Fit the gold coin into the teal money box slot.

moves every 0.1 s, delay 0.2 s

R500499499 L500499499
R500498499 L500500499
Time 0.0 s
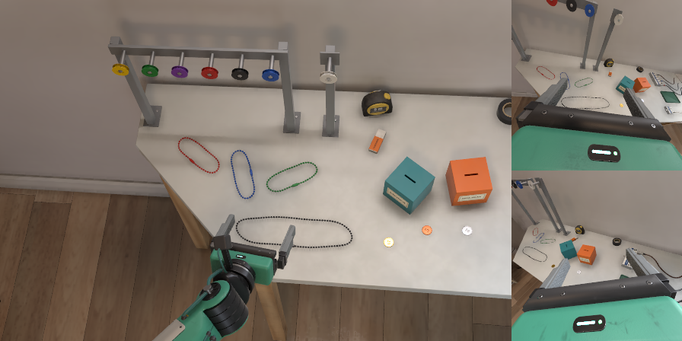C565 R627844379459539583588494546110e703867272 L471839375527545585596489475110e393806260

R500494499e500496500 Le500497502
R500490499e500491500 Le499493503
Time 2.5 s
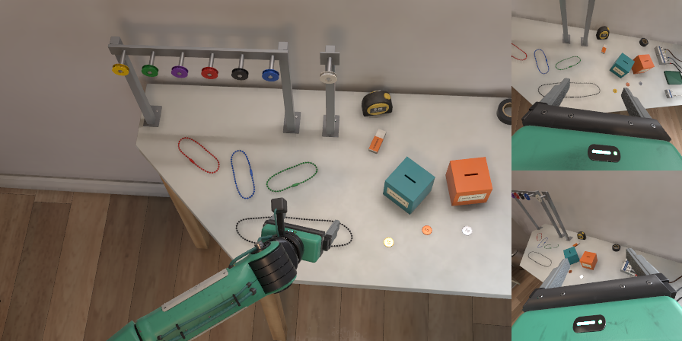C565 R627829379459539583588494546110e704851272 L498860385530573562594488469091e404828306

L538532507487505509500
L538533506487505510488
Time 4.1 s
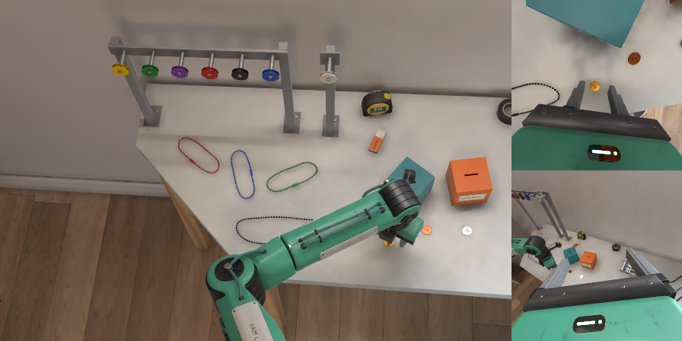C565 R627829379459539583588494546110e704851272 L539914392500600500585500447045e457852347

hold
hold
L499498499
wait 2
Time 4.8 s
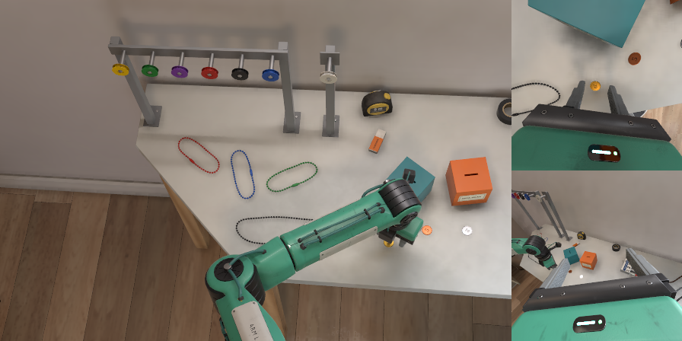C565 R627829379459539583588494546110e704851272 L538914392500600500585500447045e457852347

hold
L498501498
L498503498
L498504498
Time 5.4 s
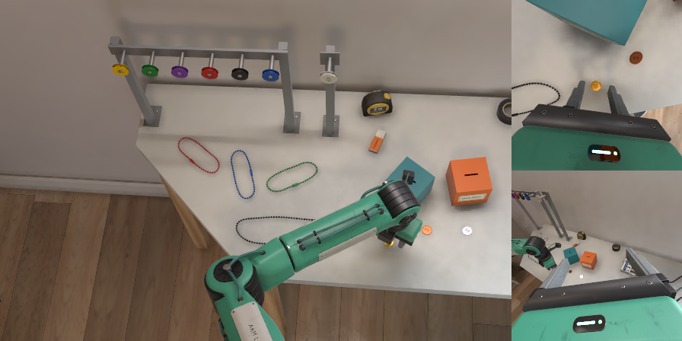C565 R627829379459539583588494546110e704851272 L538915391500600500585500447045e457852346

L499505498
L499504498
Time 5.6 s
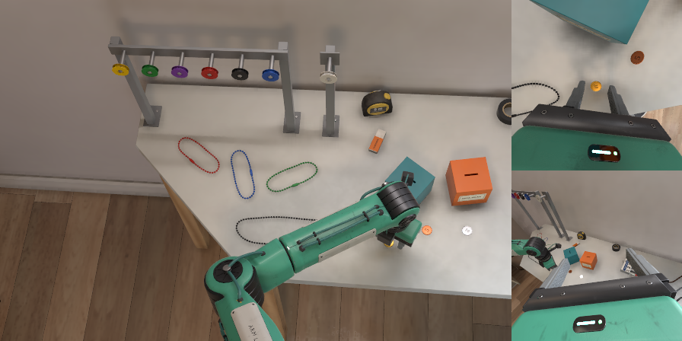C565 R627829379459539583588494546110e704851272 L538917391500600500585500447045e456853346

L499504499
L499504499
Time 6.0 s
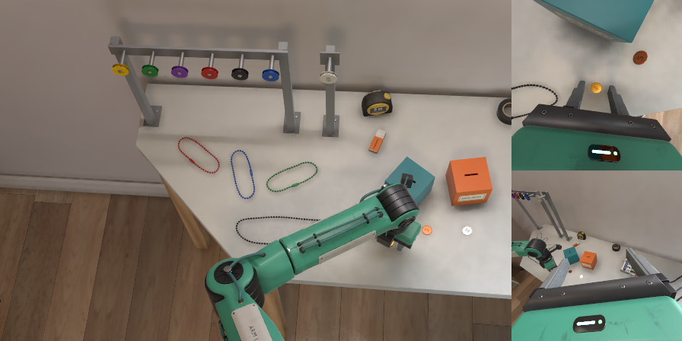C565 R627829379459539583588494546110e704851272 L538919391500600500585500447045e457854345

L499499499
hold
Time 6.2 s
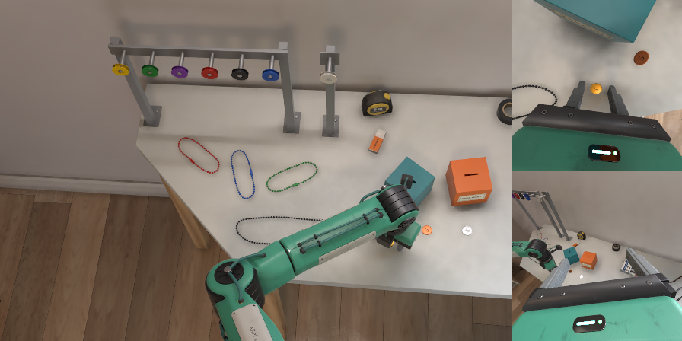C565 R627829379459539583588494546110e704851272 L538919391500600500585501447045e457854345

hold
hold
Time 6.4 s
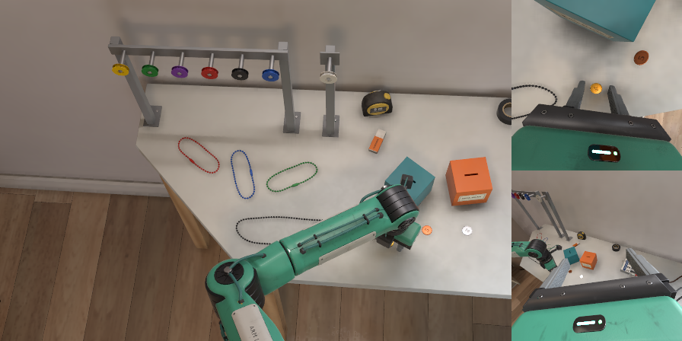C565 R627829379459539583588494546110e704851272 L538919391500600500585500447045e457854345

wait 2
L501499501
L501499503
L501499502
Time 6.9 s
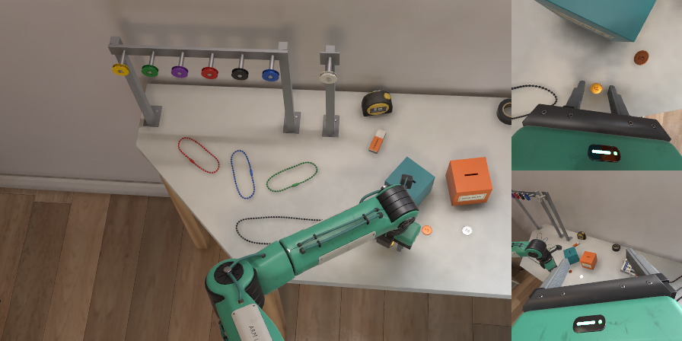C565 R627829379459539583588494546110e704851272 L538919391500600500585500447045e457854345

L500500500
hold
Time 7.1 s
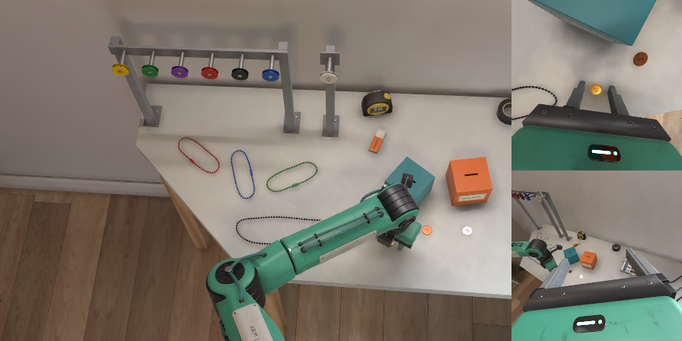C565 R627829379459539583588494546110e704851272 L538919392500600500585500447045e457854346

L499500499500500500460
L499500499500500500460
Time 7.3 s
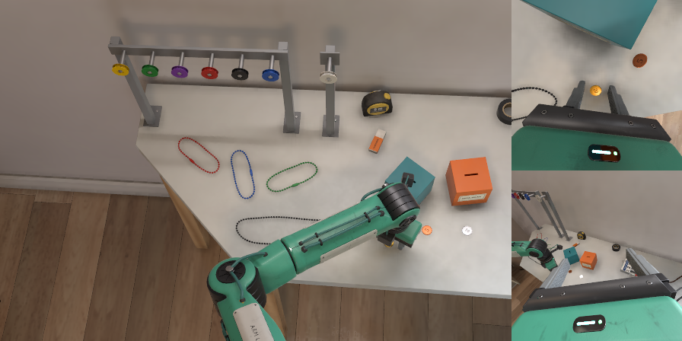C565 R627829379459539583588494546110e704851272 L538919392500600500585500447045e458854346

L499500499500500500460
L499500500500500499478
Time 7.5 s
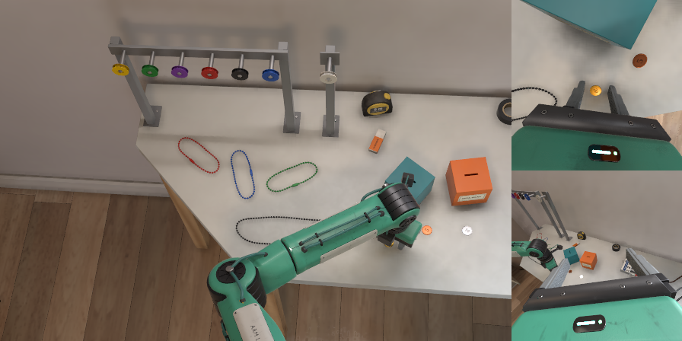C565 R627829379459539583588494546110e704851272 L538919392500600500585501447032e458854346

hold
hold
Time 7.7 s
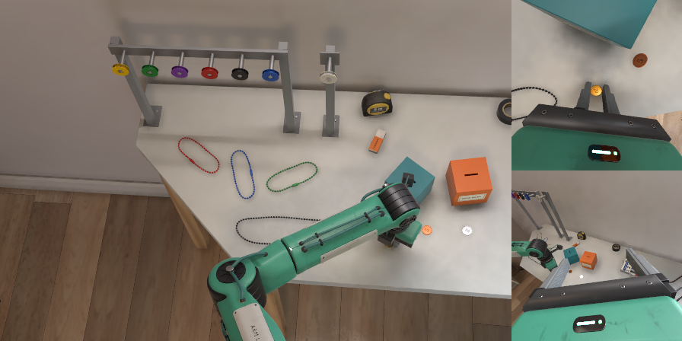C565 R627829379459539583588494546110e704851272 L538919392499600500585501447022e458854346

L499500499
hold
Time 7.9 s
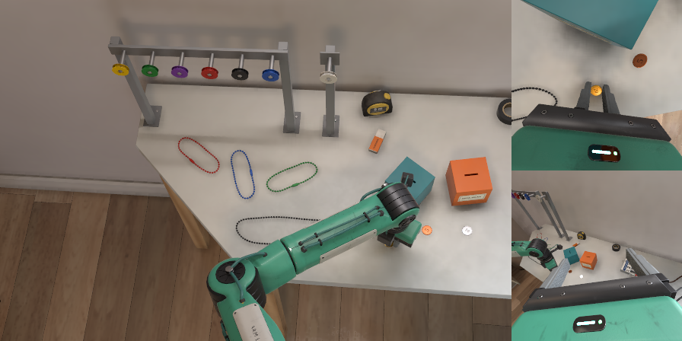C565 R627829379459539583588494546110e704851272 L538919392500600500585500447022e457854346

hold
L500491500502501499500
L500482501504501497500
L502475504509501493500
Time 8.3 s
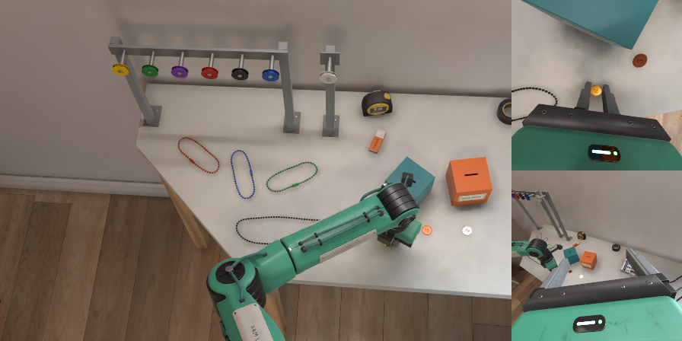C565 R627829379459539583588494546110e704851272 L538919392500600500585500447022e457853346

L503474506513501490500
L503473508514501488500
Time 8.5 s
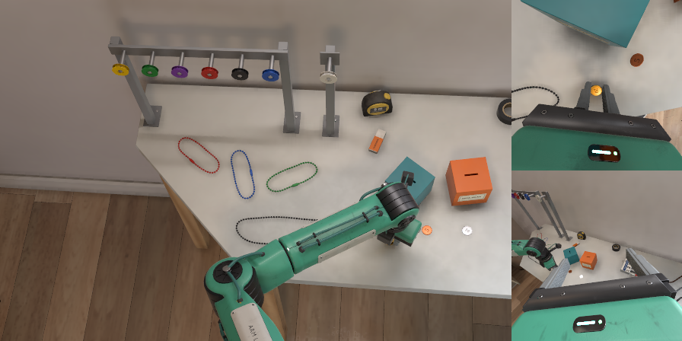C565 R627829379459539583588494546110e704851272 L538914392503600505584500446022e454852345

L504474509514502488500
L504474511515502488500
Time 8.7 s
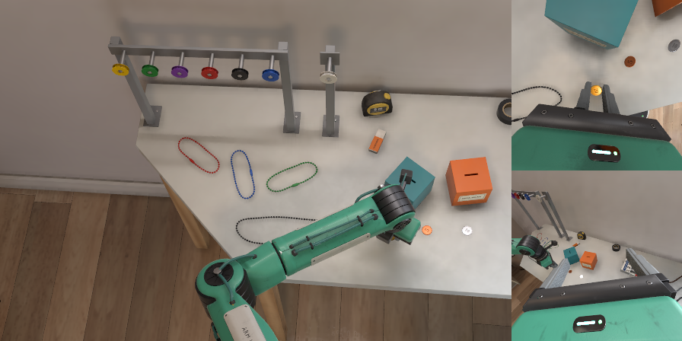C565 R627829379459539583588494546110e704851272 L539909394511598515584499446022e449851343

L504475511515502488500
L504475512515502489500
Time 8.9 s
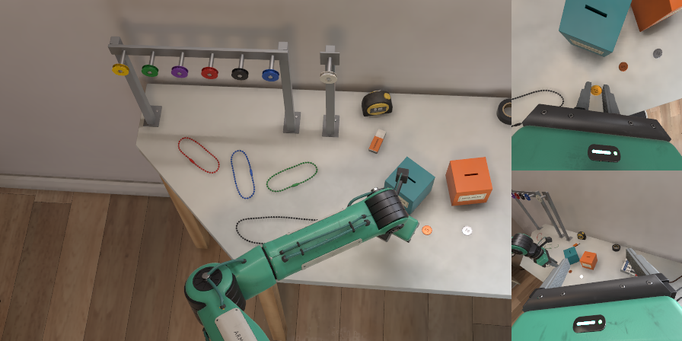C565 R627829379459539583588494546110e704851272 L540903396520595525583498444022e445850341

L505475514515502489500
L505477515514502488500
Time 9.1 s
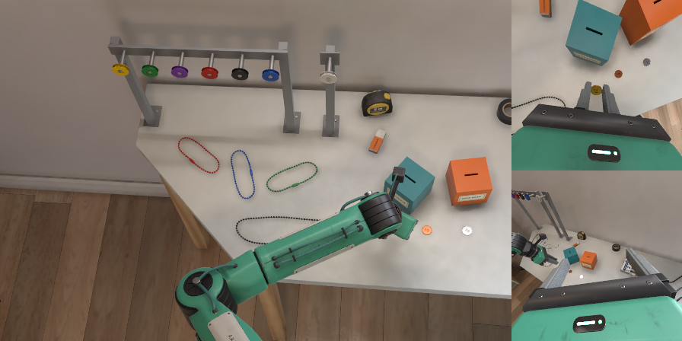C565 R627829379459539583588494546110e704851272 L541898399528589536582497443022e441850339

L504478516515502488500
L504480517515502489500
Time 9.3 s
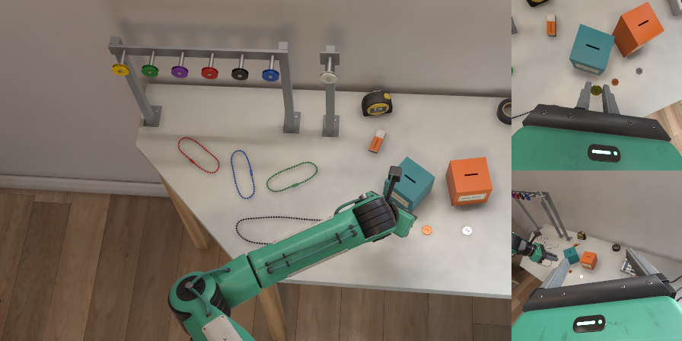C565 R627829379459539583588494546110e704851272 L542893402535582544581497441022e438850337

L503483518515502489500
L503488518515502488500
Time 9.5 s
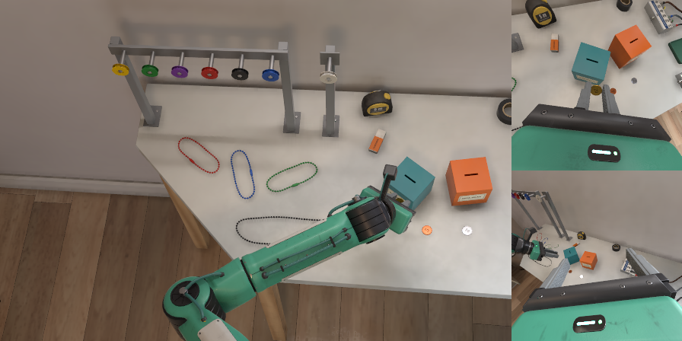C565 R627829379459539583588494546110e704851272 L543888406543574553580497440022e436851335

L502495517515503488500
L502502515515503488500
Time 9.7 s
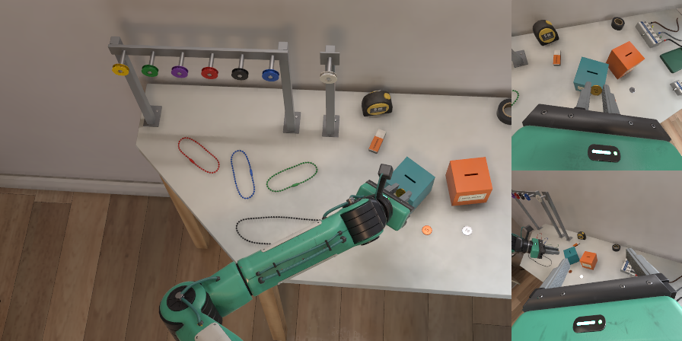C565 R627829379459539583588494546110e704851272 L544885410549564560578497438022e435853332

L502508512514503489500
L502510508512503491500
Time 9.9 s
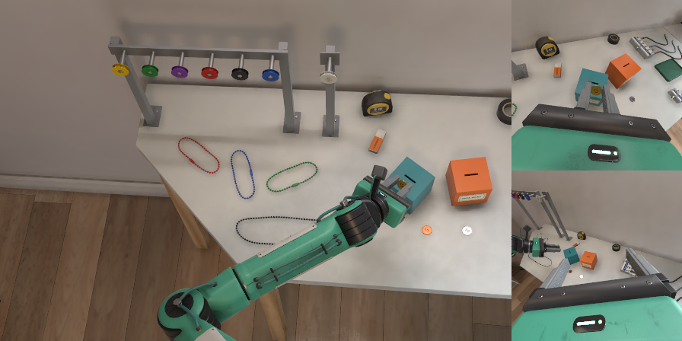C565 R627829379459539583588494546110e704851272 L545885414556552565577498436022e435857329

L502510504510503493500
L502508501507502495500
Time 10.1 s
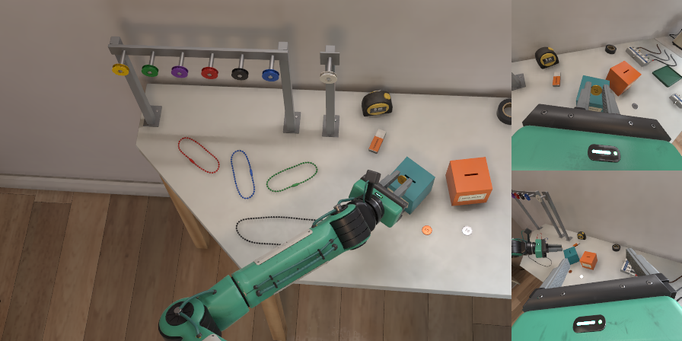C565 R627829379459539583588494546110e704851272 L545887417561541568575499434022e435862326

L501506500504501496500
hold
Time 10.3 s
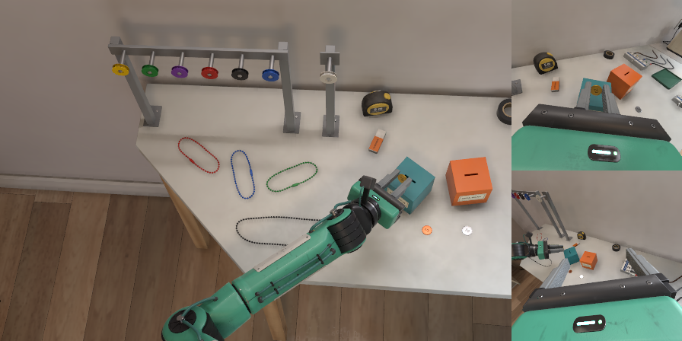C565 R627829379459539583588494546110e704851272 L546889418564534569573500432022e436865323

hold
hold
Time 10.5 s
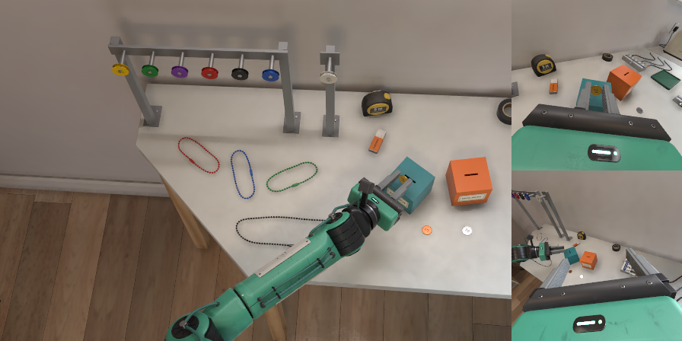C565 R627829379459539583588494546110e704851272 L546891418565531569573499432022e437867322

hold
L502500503503500497500
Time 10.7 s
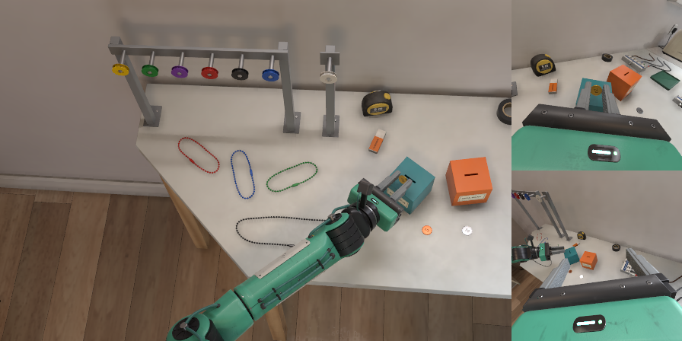C565 R627829379459539583588494546110e704851272 L546891418565531569573499432022e437867322

L505501506506500494500
L506502506508500492500
